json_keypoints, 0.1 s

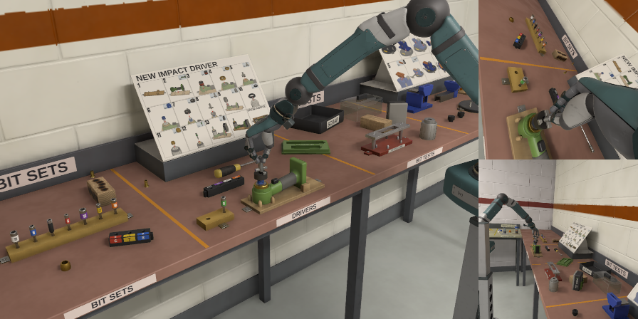R 487 -449 155, -3 -3 -100, 72 -70 0, 3, tips 16 38 124, 21 52 125, 4 58 125. Base. Camera 1047 657 690, -37 -84 -40, -90 42 -4
{"arm": {"points": [490.6, -445.4, 274.4, 478.8, -441.4, 154.6, 495.1, -457.2, 154.6], "thumb": [15.6, 37.6, 123.9], "index": [20.8, 52.5, 125.3], "middle": [4.1, 58.2, 124.9]}, "base": [0.0, 0.0, 0.000]}

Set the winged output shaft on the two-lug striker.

{"arm": {"points": [490.7, -445.3, 268.3, 479.9, -442.4, 148.5, 494.2, -456.4, 148.5], "thumb": [15.8, 47.8, 119.8], "index": [20.2, 47.7, 123.6], "middle": [4.7, 51.2, 121.9]}}
